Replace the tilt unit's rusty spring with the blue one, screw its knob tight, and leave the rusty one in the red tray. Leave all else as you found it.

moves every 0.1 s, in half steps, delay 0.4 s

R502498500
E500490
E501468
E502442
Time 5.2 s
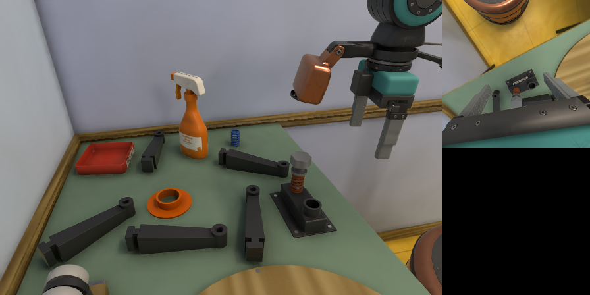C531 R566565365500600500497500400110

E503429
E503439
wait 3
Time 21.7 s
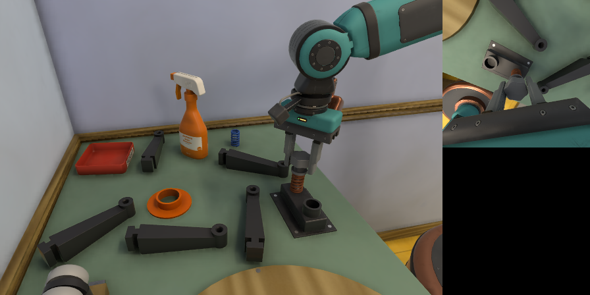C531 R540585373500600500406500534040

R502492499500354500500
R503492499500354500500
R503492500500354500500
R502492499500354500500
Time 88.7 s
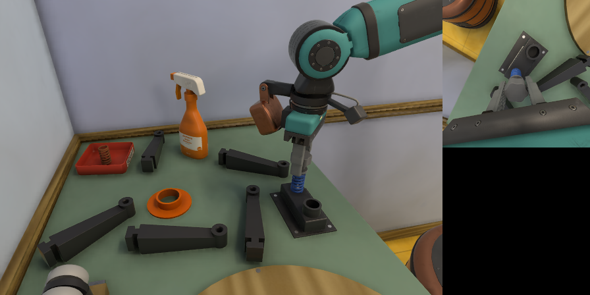C531 R540585373500600500425500434039

R502498500500646500500
R502498500500646500500
R502498499500646500500
R502498499500646500500
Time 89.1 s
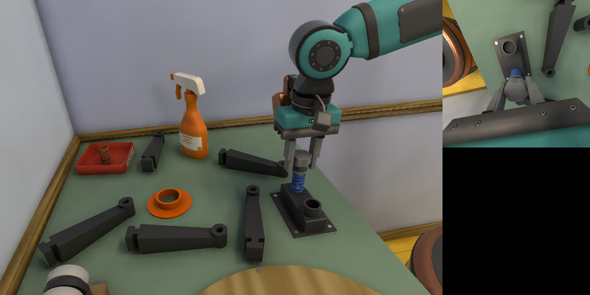C531 R540585373500600500400500501039

R501498501500638500500
R502498501500600500500
R502498501500554500515
hold
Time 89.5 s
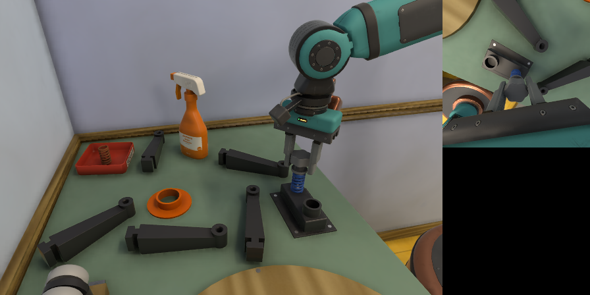C531 R540585373500600500433500575039

R502498500500504500500
hold
hold
hold
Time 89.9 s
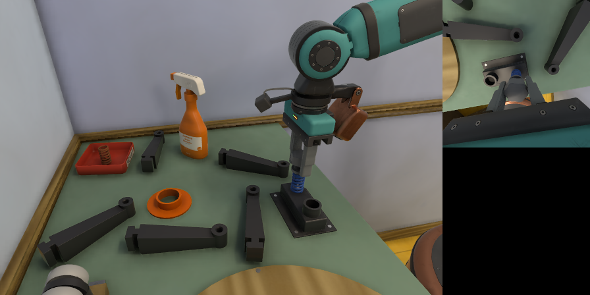C531 R540585373500600500482500598039

R502498500500492500500
R502498500500454500500
R502498500500408500500
R500498498500372500500
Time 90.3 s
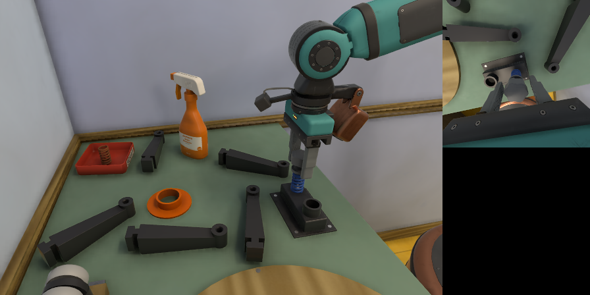C531 R540585373500600500482500598054

R501496498500358500500
R501496498500354500500
R503496500500354500500
R503498501500354500500
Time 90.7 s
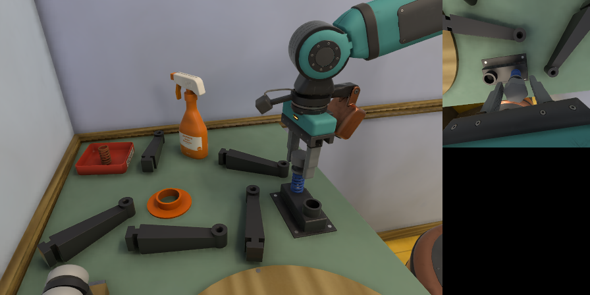C531 R540585373500600500445500584054

R503498501501354502500
R502498500500354502500
R502498500500354502500
R502498501500354500500
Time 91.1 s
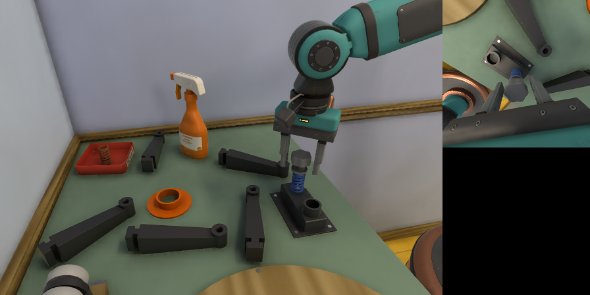C531 R540585372500600500403500526054

R500498500500354500500
R500498500500354500500
R502498499500354500500
R502498499500354500500
